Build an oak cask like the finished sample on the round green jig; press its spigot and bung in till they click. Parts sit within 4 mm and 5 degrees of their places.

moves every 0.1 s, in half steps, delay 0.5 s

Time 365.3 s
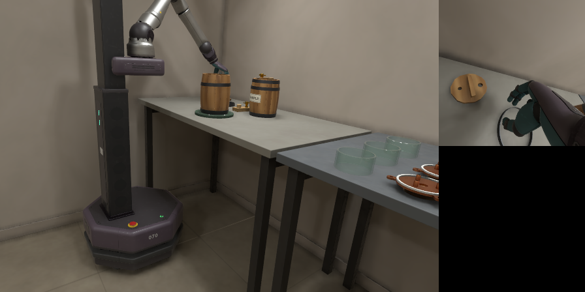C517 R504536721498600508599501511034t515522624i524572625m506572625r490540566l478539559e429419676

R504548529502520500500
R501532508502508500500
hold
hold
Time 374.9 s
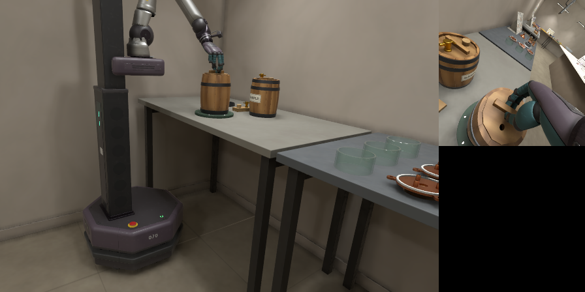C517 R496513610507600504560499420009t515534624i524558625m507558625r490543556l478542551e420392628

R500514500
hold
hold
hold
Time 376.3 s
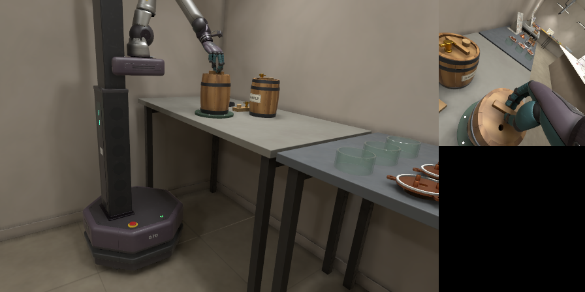C517 R497511610507600504560499420013t515532625i524560625m507560625r490543556l478542551e419392628

R541576631499502504500r500500502l501498503e583552606
R540590624i499500500r500500502l501499503
R537596618499500504500r500500502
R537598616r500500502
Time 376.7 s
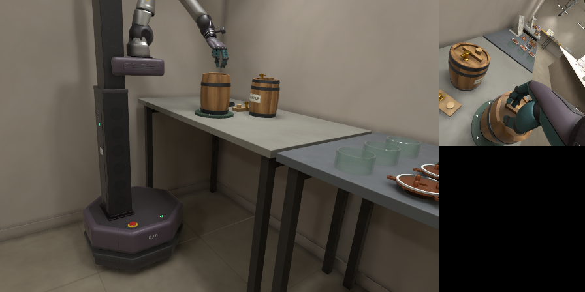C517 R501507624506600503560499420024t515527625i524567625m507566625r490540561l478541555e418392628

R537598616499500504500r500500502l500501501
R537598614
R534600607500502502500e554604580
R530600595500502502500e545604572
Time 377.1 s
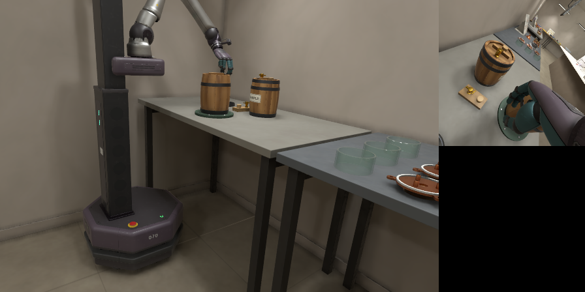C517 R509521648503600502559499420024t515527624i524567625m506566625r490540564l479538558e433400646

R520590565
R510572532
R503542508
R500518500
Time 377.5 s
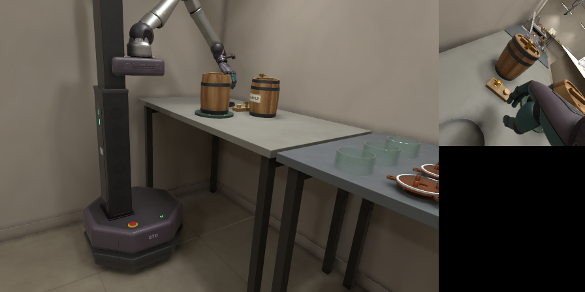C517 R517539669501600501559500419024t515527624i523567625m506566625r490540566l479539560e447416662

hold
hold
hold
hold
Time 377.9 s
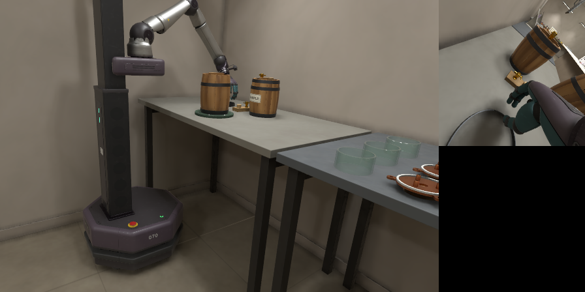C517 R520555680500600500558500419024t515527624i523567625m506566625r490540566l479539560e454432672

hold
hold
R501498496
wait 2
R498498498
hold
R498500498t500506500i500496500m500495500
R500516498
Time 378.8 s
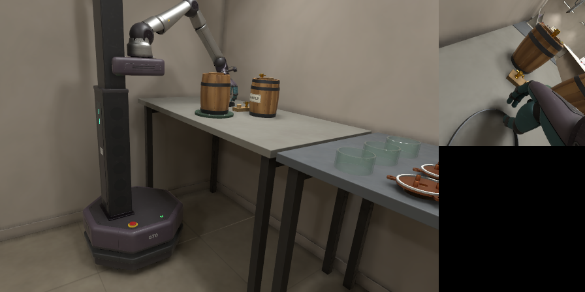C517 R520556680500600500559500419024t515527624i523567625m506566625r490540566l479539560e455434673

R500532498i500496500m500495500
R500542498t500505500i500496500m500495500
R498538498500500500500t500505500i500496500m500495500
R498524498i500496500m500495500
Rt500505500i500495500m500495500
Rt500505500i500495500m500495500
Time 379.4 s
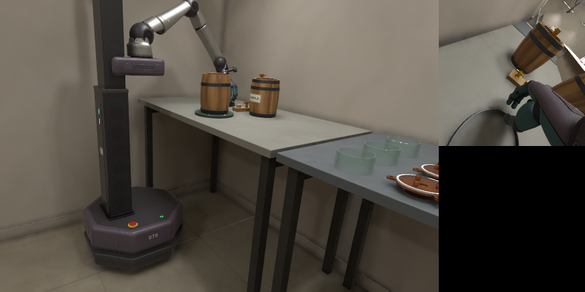C517 R520557680500600500559500419016t515532625i523563625m506562625r490540566l479539560e455435673

Rt500505500i500495500m500495500
Rt500504500i500495500
Rt500503499i500498500m500499499
R500500498t501517493i499494497m499492495r500500499l500500499
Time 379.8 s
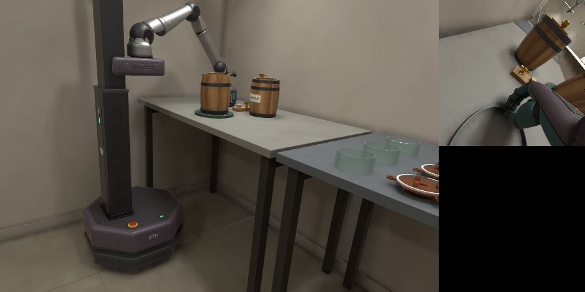C517 R520563680500600500559500419006t515537625i523559625m506556625r490540566l479539560e457440675

Rt504532484i497487493m498485491r500500497l501500497
Rt506540475i496482490m498480487
R500496498t506539477r500500497
R498486498r500500497l501500498
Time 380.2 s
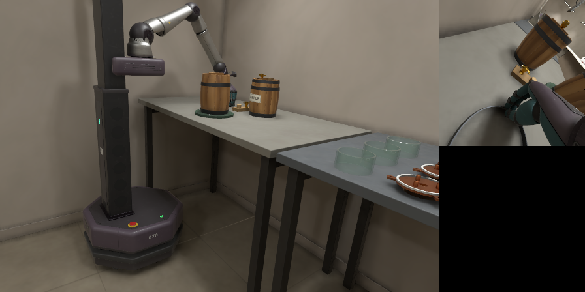C517 R520563680500600500559500419000t515540625i524553626m506553626r490540566l479539560e457440675

R498472498i498481491l500500498e490482497
R498450498t506538477m498481489r500500497l500500498e485466490
R500432498r500500497l500500498e484456482
R500420498e483448476
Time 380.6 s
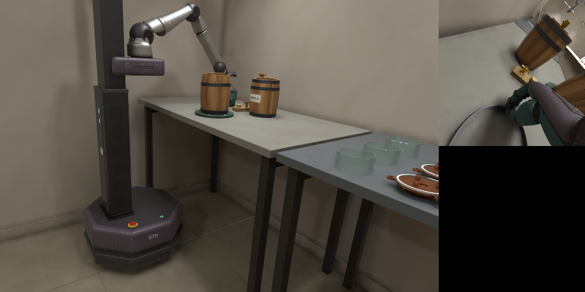C517 R520564680500600500559500419000t515543624i522553625m507552625r490540563l479539557e457440675

R501424496i498481490m498481488r500501497l500501498
R500446498
hold
Rt505538477i496482491r499501499l500501499
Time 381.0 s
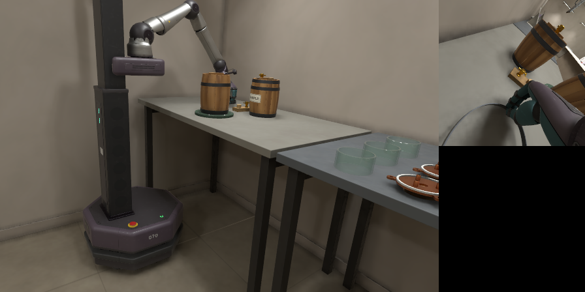C517 R520558680500600500559500419000t515543624i521553625m506552625r490540560l479539555e455437674

hold
hold
R496476483i495484492r500502499l500501499
R494448467500498500500
